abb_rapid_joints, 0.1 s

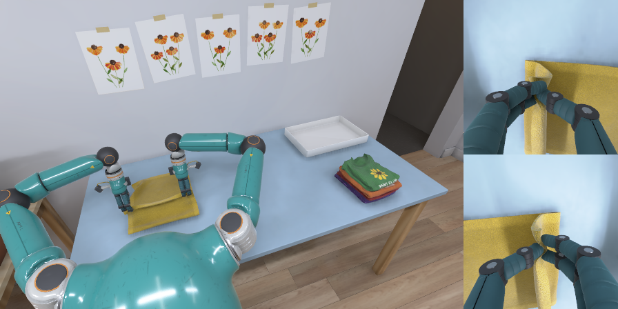R joints 124 63 -75 106 112 -95 -108, 456 -121 101, -17 1 -99, -99 0 17, 0, tips 0 -5 141, 12 8 145, -12 7 145. L joints 126 63 -78 106 -67 94 71, 456 116 102, -18 -1 -98, 98 -1 -18, 0, tips 0 3 142, 12 0 142, -12 -11 147. Torso joints 322. Base. Camera -313 -127 843, 77 -21 -60, -30 -95 -6
T_ROB_R: MoveAbsJ [124.1,63.4,-74.7,106.3,112.1,-95.2,-108.0], vmax, fine, tool0;
T_ROB_R: g_MoveTo 0.0;
T_ROB_R: Set_thumb [0.0,-4.9,141.4];
T_ROB_R: Set_index [11.5,7.8,144.9];
T_ROB_R: Set_middle [-11.5,7.1,144.9];
T_ROB_L: MoveAbsJ [126.4,62.8,-77.6,105.6,-66.5,93.9,70.8], vmax, fine, tool0;
T_ROB_L: g_MoveTo 0.0;
T_ROB_L: Set_thumb [0.0,3.1,142.3];
T_ROB_L: Set_index [11.5,-0.4,142.5];
T_ROB_L: Set_middle [-11.5,-11.1,147.1];
Set_torso [322.3];
Set_base [0.0,0.0,0.0];

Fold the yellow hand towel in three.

T_ROB_R: MoveAbsJ [123.3,60.7,-77.0,99.5,113.1,-96.0,-112.5], vmax, fine, tool0;
T_ROB_R: Set_thumb [0.0,17.6,127.2];
T_ROB_R: Set_index [11.5,-14.0,133.5];
T_ROB_R: Set_middle [-11.5,-13.9,133.7];
T_ROB_L: MoveAbsJ [124.6,60.2,-78.7,99.1,-66.1,95.2,66.5], vmax, fine, tool0;
T_ROB_L: Set_thumb [0.0,-5.0,137.8];
T_ROB_L: Set_index [11.5,1.7,141.6];
T_ROB_L: Set_middle [-11.5,3.1,141.0];
Set_base [-0.1,0.0,0.0];
